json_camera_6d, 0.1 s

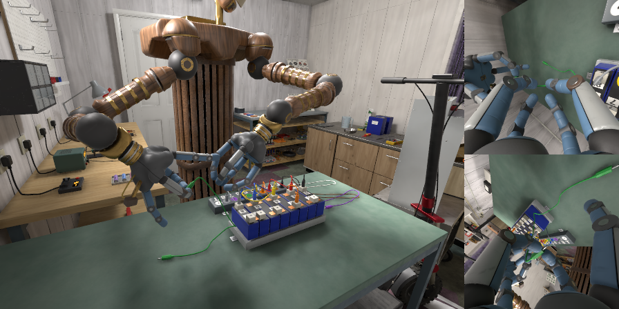R -126 107 658, 63 57 53, -45 -29 85, 6, tips 0 -13 162, 115 0 177, 0 13 162, -127 0 173. L -31 81 702, -64 76 -6, 13 19 97, 30, tips 0 25 179, 25 0 179, 0 -24 179, -25 0 179. Base. Camera 529, 1 -94 -33
{"right": {"position": [-0.126, 0.107, 0.658], "rotation": [-0.632, 0.772, -0.072, -0.450, -0.289, 0.845], "gripper": 0.006, "thumb": [0.000, -0.013, 0.162], "index": [0.115, 0.000, 0.177], "middle": [0.000, 0.013, 0.162], "ring": [-0.127, 0.000, 0.173]}, "left": {"position": [-0.031, 0.081, 0.702], "rotation": [-0.755, -0.617, 0.224, 0.132, 0.192, 0.972], "gripper": 0.030, "thumb": [0.000, 0.025, 0.179], "index": [0.025, 0.000, 0.179], "middle": [0.000, -0.024, 0.179], "ring": [-0.025, 0.000, 0.179]}, "base": [0.000, 0.000, 0.000]}

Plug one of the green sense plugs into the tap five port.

{"right": {"position": [-0.099, 0.131, 0.680], "rotation": [-0.634, 0.769, -0.074, -0.447, -0.287, 0.847], "gripper": 0.000, "thumb": [0.000, -0.004, 0.155], "index": [0.115, 0.000, 0.177], "middle": [0.001, 0.000, 0.152], "ring": [-0.129, 0.000, 0.171]}, "left": {"position": [-0.031, 0.081, 0.701], "rotation": [-0.755, -0.617, 0.224, 0.132, 0.192, 0.973], "gripper": 0.030, "thumb": [0.000, 0.025, 0.179], "index": [0.025, 0.000, 0.179], "middle": [0.000, -0.024, 0.179], "ring": [-0.025, 0.000, 0.179]}, "base": [0.000, 0.000, 0.000]}
